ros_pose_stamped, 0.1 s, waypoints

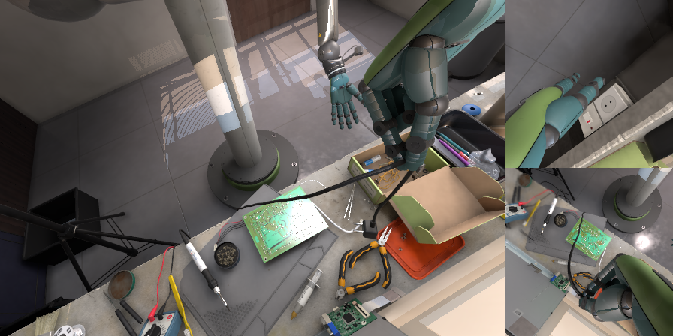R 642 -172 940, 58 -45 -68, -74 5 -67, 0, tips 16 42 124, 17 51 126, 7 45 63, -10 43 56, -22 42 51. L 421 235 554, 90 -43 6, -6 2 100, 47, tips 69 -88 87, 34 -144 96, 5 -157 98, -23 -148 93, -50 -123 82. Camera 651 -344 1150, -48 25 -84, 68 71 -18
right_pose: {position: {x: 0.6423, y: -0.1719, z: 0.9403}, orientation: {x: -0.568, y: 0.718, z: -0.389, w: 0.099}}
right_gripper: {position: 0.0000}
right_thumb: {thumb_x: 0.0156, thumb_y: 0.0421, thumb_z: 0.1244}
right_index: {index_x: 0.0170, index_y: 0.0512, index_z: 0.1255}
right_middle: {middle_x: 0.0065, middle_y: 0.0448, middle_z: 0.0627}
right_ring: {ring_x: -0.0102, ring_y: 0.0427, ring_z: 0.0556}
right_little: {little_x: -0.0221, little_y: 0.0422, little_z: 0.0510}
left_pose: {position: {x: 0.4206, y: 0.2355, z: 0.5536}, orientation: {x: 0.581, y: 0.364, z: 0.391, w: 0.614}}
left_gripper: {position: 0.0473}
left_thumb: {thumb_x: 0.0687, thumb_y: -0.0881, thumb_z: 0.0869}
left_index: {index_x: 0.0342, index_y: -0.1441, index_z: 0.0959}
left_middle: {middle_x: 0.0055, middle_y: -0.1566, middle_z: 0.0984}
left_ring: {ring_x: -0.0234, ring_y: -0.1480, ring_z: 0.0933}
left_little: {little_x: -0.0495, little_y: -0.1235, little_z: 0.0818}

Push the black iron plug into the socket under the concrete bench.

right_pose: {position: {x: 0.6422, y: -0.1713, z: 0.9408}, orientation: {x: -0.567, y: 0.722, z: -0.385, w: 0.095}}
right_thumb: {thumb_x: 0.0193, thumb_y: 0.0731, thumb_z: 0.1089}
right_index: {index_x: 0.0236, index_y: 0.0206, index_z: 0.1088}
right_middle: {middle_x: 0.0065, middle_y: 0.0448, middle_z: 0.0626}
right_ring: {ring_x: -0.0107, ring_y: 0.0420, ring_z: 0.0560}
right_little: {little_x: -0.0218, little_y: 0.0422, little_z: 0.0511}
left_pose: {position: {x: 0.4207, y: 0.2355, z: 0.5536}, orientation: {x: 0.579, y: 0.370, z: 0.390, w: 0.613}}
left_gripper: {position: 0.0480}
left_thumb: {thumb_x: 0.0690, thumb_y: -0.0879, thumb_z: 0.0868}
left_index: {index_x: 0.0345, index_y: -0.1458, index_z: 0.0931}
left_middle: {middle_x: 0.0055, middle_y: -0.1565, middle_z: 0.0978}
left_ring: {ring_x: -0.0233, ring_y: -0.1485, ring_z: 0.0932}
left_little: {little_x: -0.0494, little_y: -0.1235, little_z: 0.0817}
